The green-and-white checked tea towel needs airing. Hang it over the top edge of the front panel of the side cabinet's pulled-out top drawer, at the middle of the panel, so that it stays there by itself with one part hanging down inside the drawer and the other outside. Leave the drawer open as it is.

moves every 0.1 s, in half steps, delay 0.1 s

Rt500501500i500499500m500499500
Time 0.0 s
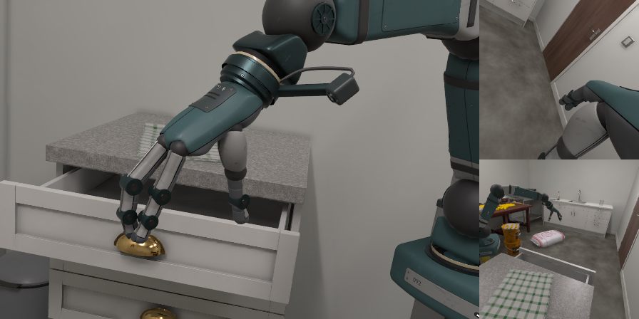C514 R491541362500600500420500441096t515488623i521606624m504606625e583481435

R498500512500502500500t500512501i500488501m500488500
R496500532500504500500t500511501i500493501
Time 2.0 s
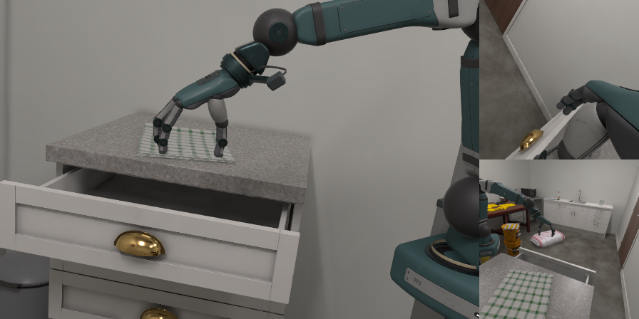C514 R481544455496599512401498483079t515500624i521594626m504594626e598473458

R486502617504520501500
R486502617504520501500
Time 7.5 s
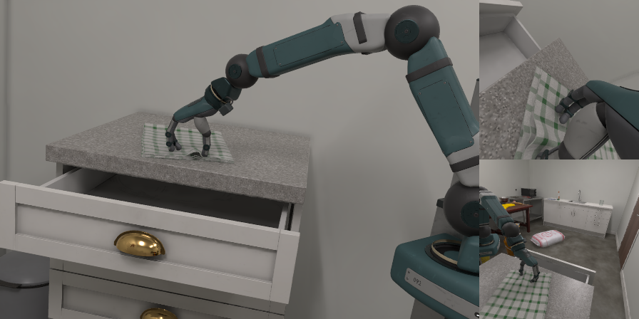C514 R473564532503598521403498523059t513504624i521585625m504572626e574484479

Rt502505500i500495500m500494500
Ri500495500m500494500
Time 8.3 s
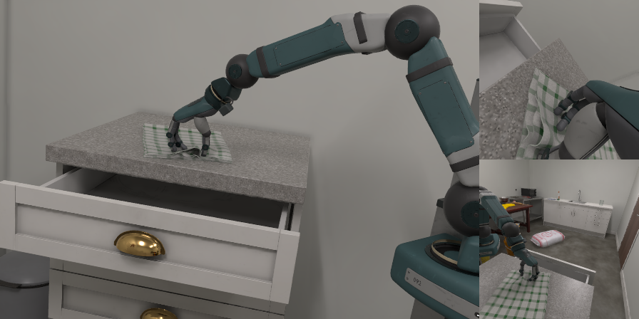C514 R473564532502598521403497523045t513508624i521578626m504557626e574484479

Rt502508501i500494500m500494500
R498512500t503508500m500494500
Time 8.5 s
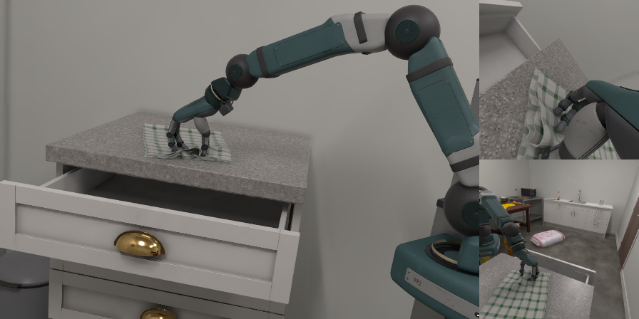C514 R473564532502598521403497523040t512510625i521576626m504553626e574484479

Ri500494500m500494500
Rt503508500i500494500m500495500
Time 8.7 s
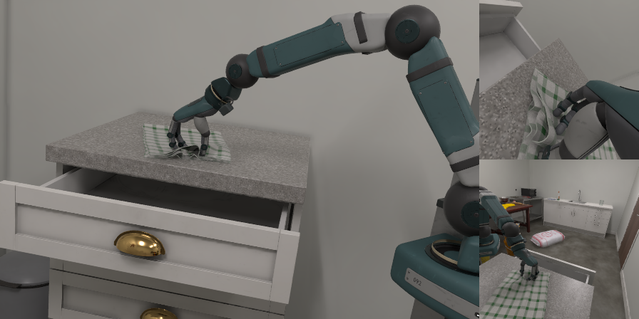C514 R473564532502598521403497523036t512511625i521575626m504550626e574484479

Rt503509500i500493500
R500510498i500493499m500498499
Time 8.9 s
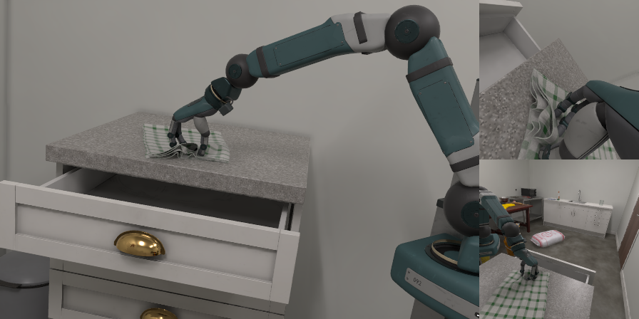C514 R473564532502598521403497523032t513513625i521573626m504548626e574484479

Rt502505500i500492499
R498512500i500492499
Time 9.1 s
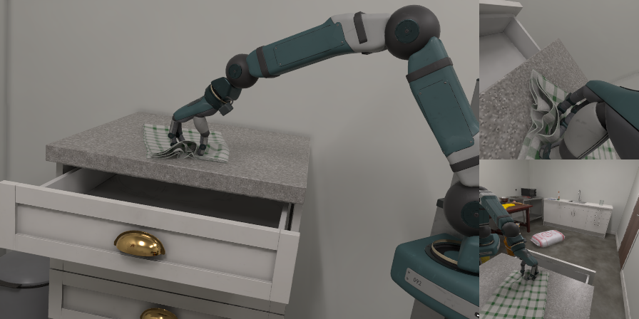C514 R473564532502598521403497523028t513515625i521570626m504547626e574484479

hold
Ri500494500
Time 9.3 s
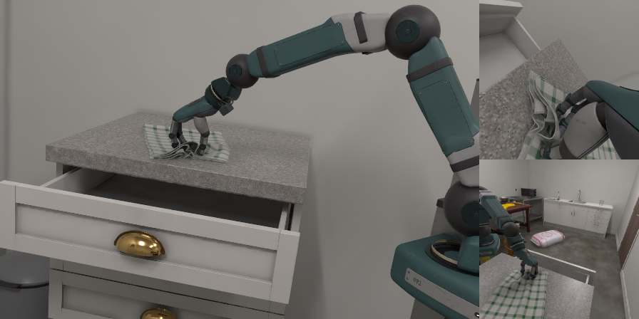C514 R473564532502598521403497523027t512515625i521566626m504546625e574484479

R500510500i500494500
Rt503508499i500498499
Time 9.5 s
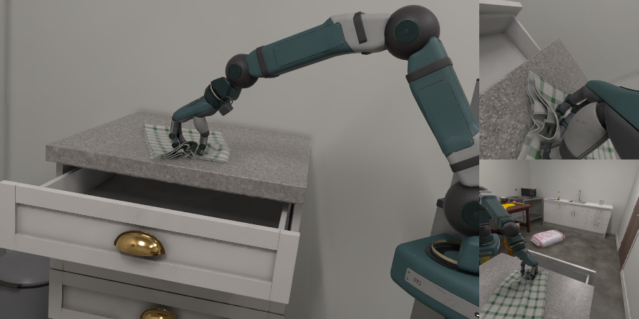C514 R473564532502598521403497523026t512515625i521565626m504546625e574484479

Rt504522497i500490497m500496498
Rt505535491i499482493m501492495
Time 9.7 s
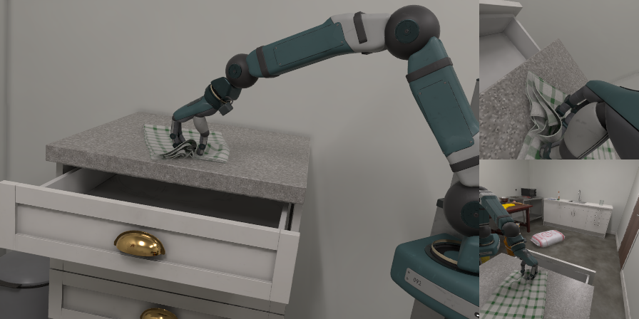C514 R473564532502598521403497523023t513517624i521564626m504546625e574484479

Rt506541485i499476490m501489493
Rt505534486i499481491
